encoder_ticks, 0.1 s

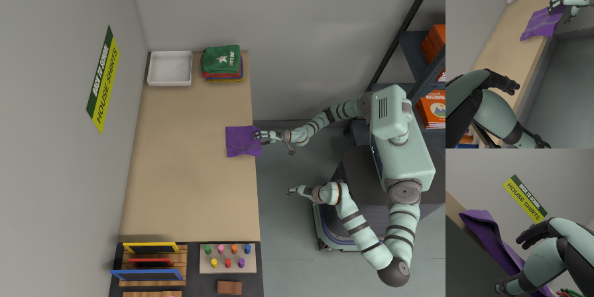R joints 34 31 -25 116 -27 -56 81, 636 -165 795, 85 -1 -53, 53 0 85, 60, tips 12 3 104, 18 75 106, 3 75 105. L joints 96 90 -52 129 112 -80 61, 500 191 928, -1 0 -100, -87 50 1, 81, tips 13 10 103, 18 -89 104, 3 -90 105. Torso joints 93. Base. Camera 800 681 2129, 1 -52 -86, -100 1 -1
2439,2402,1758,3371,1740,1409,2968,60,12,3,104,18,75,106,3,75,105,3140,3075,1456,3517,3320,1139,2740,81,13,10,103,18,-89,104,3,-90,105,93,0,0,2048

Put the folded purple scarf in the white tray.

2463,2398,1763,3340,1747,1422,2965,60,12,3,104,18,75,106,3,76,105,3140,3075,1456,3517,3320,1139,2740,80,13,10,103,17,-89,105,4,-89,105,93,0,0,2048
